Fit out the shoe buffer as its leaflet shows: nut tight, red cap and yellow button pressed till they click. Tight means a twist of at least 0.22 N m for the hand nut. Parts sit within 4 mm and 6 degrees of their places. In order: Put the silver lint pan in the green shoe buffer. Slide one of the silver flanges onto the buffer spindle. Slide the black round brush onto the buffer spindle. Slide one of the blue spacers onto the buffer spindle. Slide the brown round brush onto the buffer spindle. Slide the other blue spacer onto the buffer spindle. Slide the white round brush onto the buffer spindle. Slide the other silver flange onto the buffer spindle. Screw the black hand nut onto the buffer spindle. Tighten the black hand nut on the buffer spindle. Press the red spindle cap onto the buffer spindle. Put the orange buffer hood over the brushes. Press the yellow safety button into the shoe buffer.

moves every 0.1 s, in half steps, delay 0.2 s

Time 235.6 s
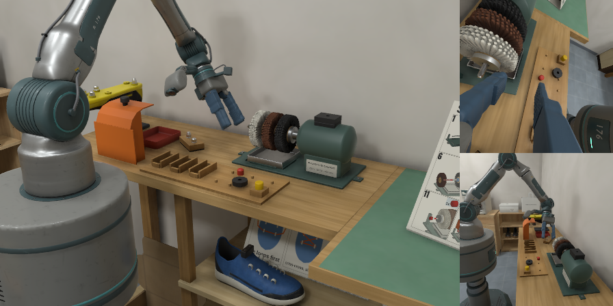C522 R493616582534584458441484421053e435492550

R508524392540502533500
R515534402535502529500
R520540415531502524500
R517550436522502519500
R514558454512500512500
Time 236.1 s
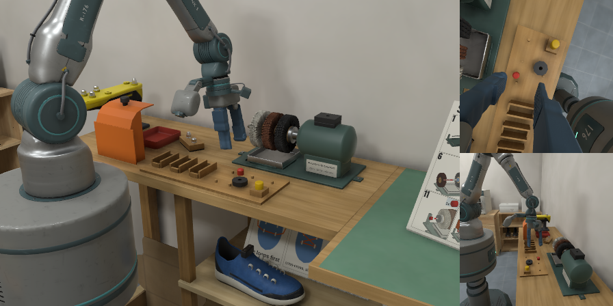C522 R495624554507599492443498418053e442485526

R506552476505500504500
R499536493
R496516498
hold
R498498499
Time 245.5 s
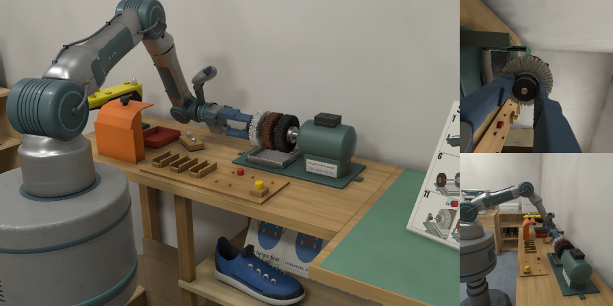C522 R512618604582501442484404476040e438541590

R499498497
R499498497502500501500
hold
hold
R499498497500500500510
R499498497500500500509
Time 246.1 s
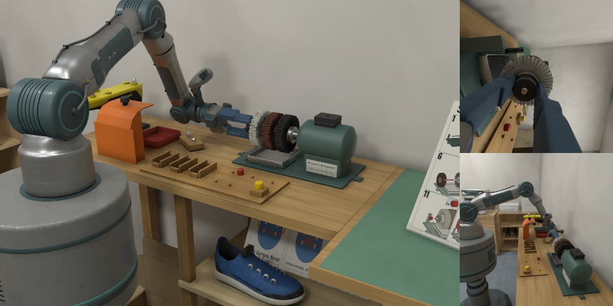C522 R512618604582501442480407470040e438541590

hold
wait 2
R501502498
R499504497500498500500
R494508489
R487510479
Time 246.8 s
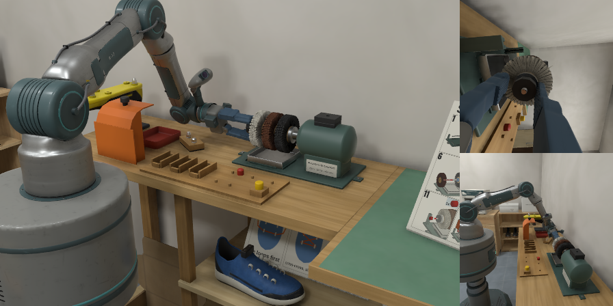C522 R512618604582501442479407470049e438541591

R487498479
R492482488500500500500
R502476501
R511480514
R516482522
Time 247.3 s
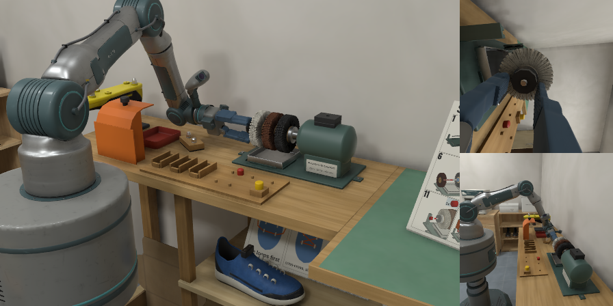C522 R510617601582500443480407470050e437538590

R517486521
R512500516
R508516508
R497520492
R487514479
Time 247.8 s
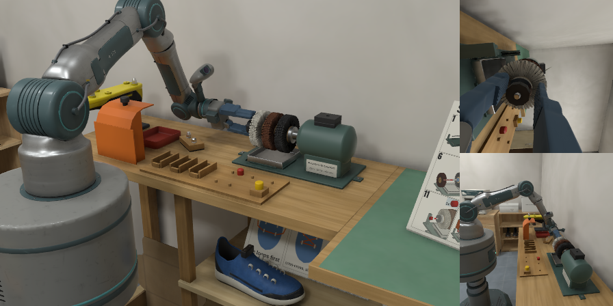C522 R514616606582500443479407470049e438541591

R483516473
R483512473
R488498477
R493484486
R502478501
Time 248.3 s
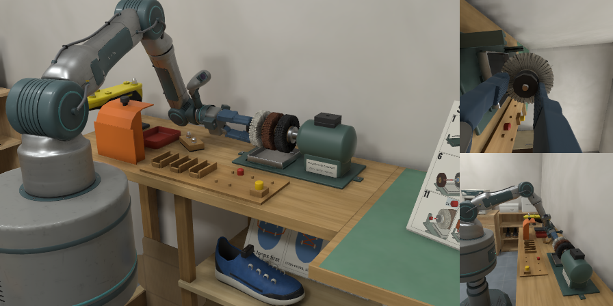C522 R510619601582500443479407470049e437540590

R511482514
R516482522
R517484521
R512500516
R506516507
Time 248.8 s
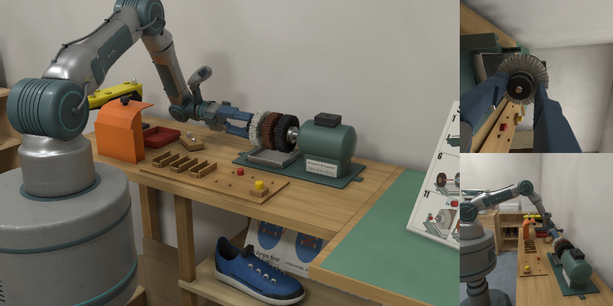C522 R513615605582500443480407470050e438539590

R497520492
R489514480
R483516473
R484512471
R488498477
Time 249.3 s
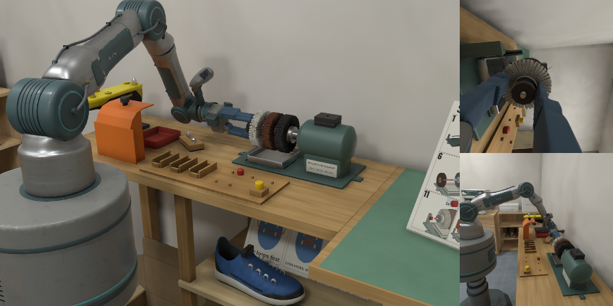C522 R512618603582500443479407470049e438541591

R491484485
R502478501
R511482514
R517482521
R517484521
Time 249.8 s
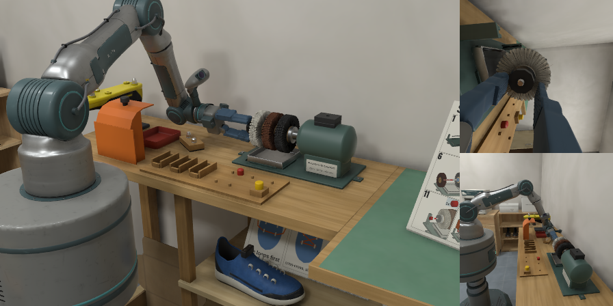C522 R511616602582500443480407470050e437538590

R513500515
R508516508
R497520492
R487514479
R483516473
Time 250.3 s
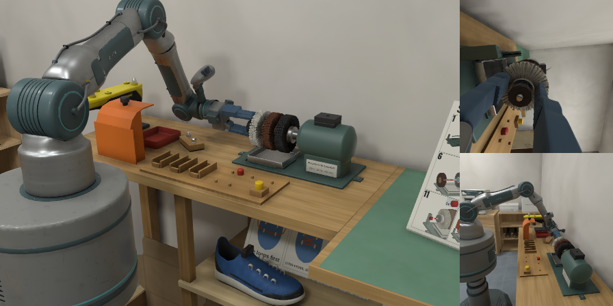C522 R514617606582500443479407470049e438542591

R483512473
R487498479
R491484485
R502476501
R511480514
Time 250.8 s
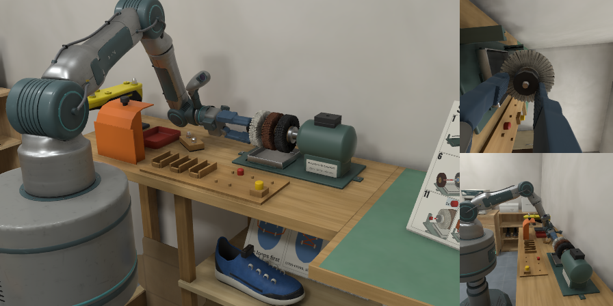C522 R510618601582500443479407470049e437538590

R516482522
R517486521
R513500515
R508514508
R497520492
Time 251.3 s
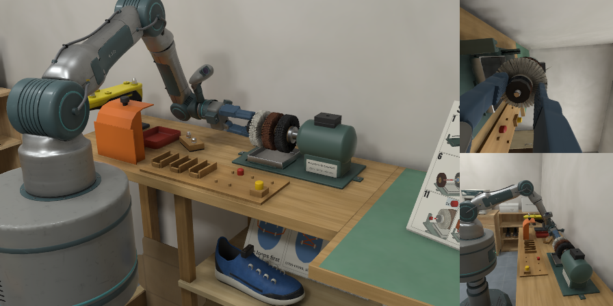C522 R514615605582500443480407470050e438540590

R487516479
R482514472
R483512473
R487498479
R493482486
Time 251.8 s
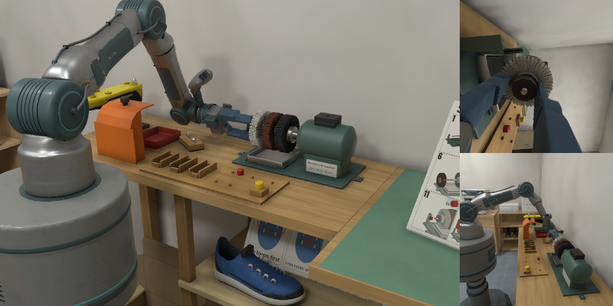C522 R512618602582500443479407470049e438540590

R502476501
R511482514
R518486523
R516488522
R510492513
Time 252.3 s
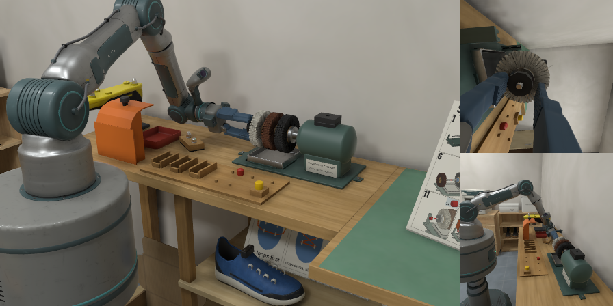C522 R513616604582500443480407471050e438539590

hold
R501498498
hold
R501500498
R503508499
R504516500
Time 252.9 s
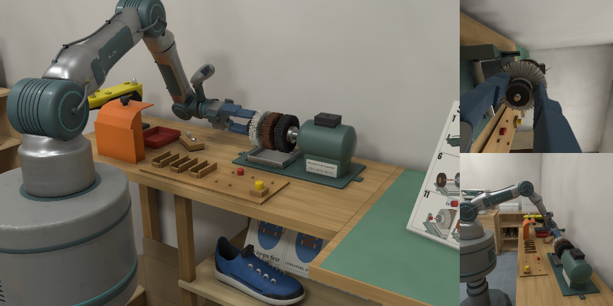C522 R514615606582500443479407470049e438540590

R498516490
R489512480
R483514473
R483512473
R487498479
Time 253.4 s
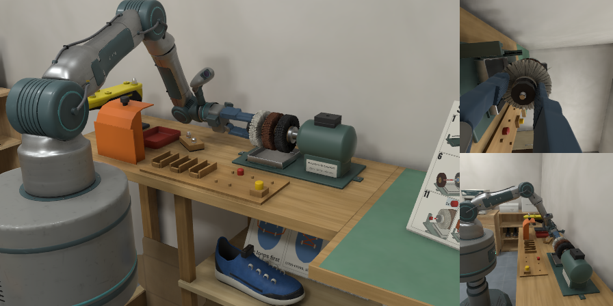C522 R512618603582499443479407470049e438541590

R493482486
R503476499
R511480514
R516482522
R516484522
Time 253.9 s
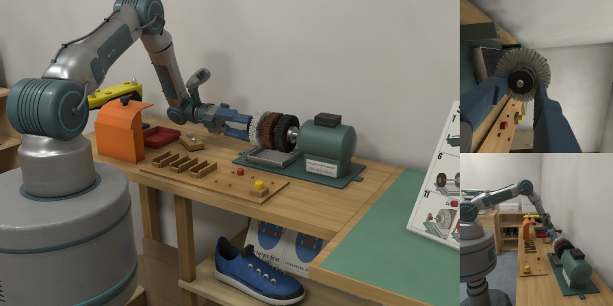C522 R512616601582500443480407470051e438538589

R512500516
R506516507
R497520492
R489514480
R483516473
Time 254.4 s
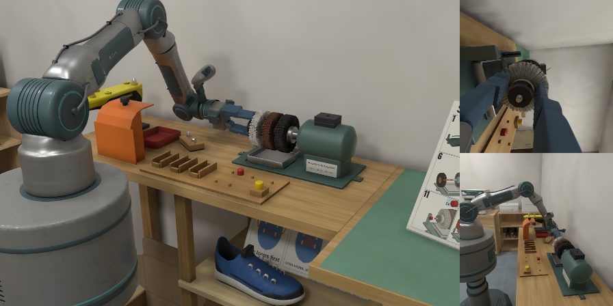C522 R514617606582500443479407470049e439541590

R483512473
R486500476
R491482485
R502476501
R511482514
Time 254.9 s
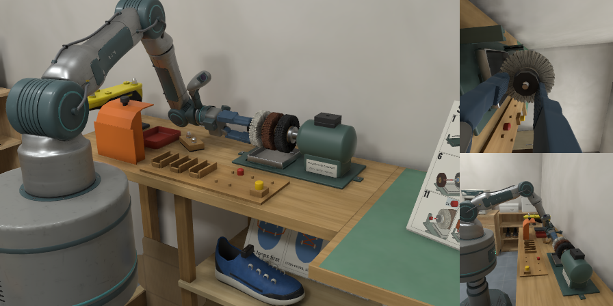C522 R511618601582500443479407470049e437538590

R517482521
R517484521
R513500515
R508516508
R497520492
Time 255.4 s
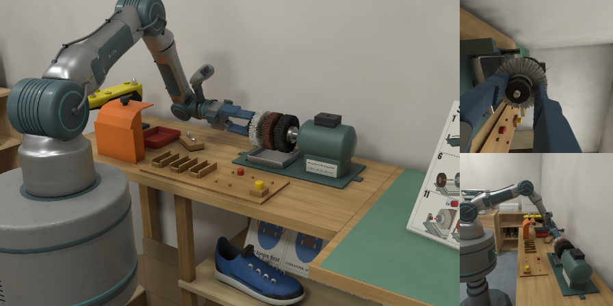C522 R515615606582500443480407470049e438540590

R487514479
R483516473
R483512473
R487498479
R493484486
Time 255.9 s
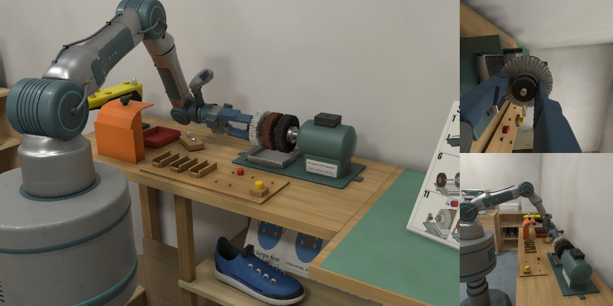C522 R512618602582500443479407470049e438540590

R502476501
R511480514
R516482522
R517486521
R511500514
